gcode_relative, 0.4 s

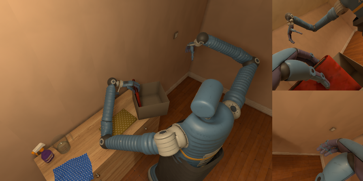R 569 -363 545, 0 0 -100, 94 -34 -1, 116, tips 15 -27 139, 23 111 142, 6 111 142, -11 112 137. L 609 152 298, -18 -50 -84, 25 81 -53, 28, tips 16 -23 144, 24 -66 143, 6 -66 143, -11 -67 139. Camera -313 597 1335, 64 -31 -71, -45 -89 -2

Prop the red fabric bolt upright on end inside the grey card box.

T1 G91 G1 X0.0 Y0.1 Z0.0
T2 G91 G1 X-0.2 Y2.4 Z13.0 A0.0 B0.0 C0.0 S56.3
T2 M100 (thumb) -0.2 20.1 -1.0
T2 M100 (index) -0.6 -12.7 -0.7
T2 M100 (middle) 0.0 -13.1 -0.5
T2 M100 (ring) -0.1 -11.9 -0.9
